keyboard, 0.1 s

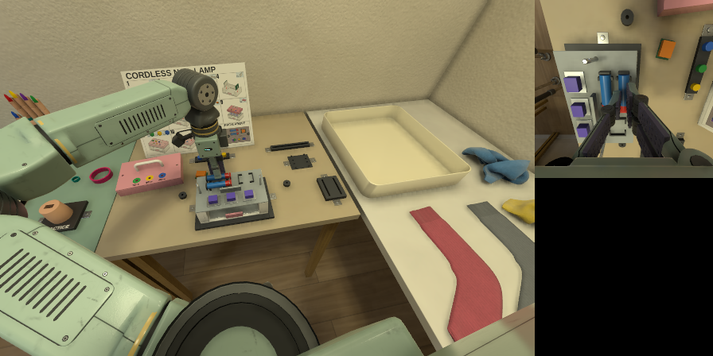R -148 443 418, 0 100 0, -18 0 98, 8. Base. Camera 546, 0 75 66, 100 0 0

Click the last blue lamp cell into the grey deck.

> f1
